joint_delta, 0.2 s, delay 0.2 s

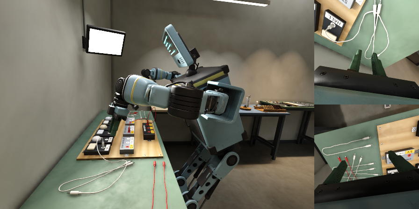R joints 51 105 -16 113 106 -94 18, 354 -507 219, 0 0 -100, 0 100 0, 110. L joints 126 48 -94 106 -99 88 -100, 548 259 170, 27 10 -96, -38 92 -1, 27. Torso joints 416. Base. Camera 454 924 443, -15 -97 -21, -99 14 5

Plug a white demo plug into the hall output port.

R500500501500501500500500 L504498504394607555636500 B500500500
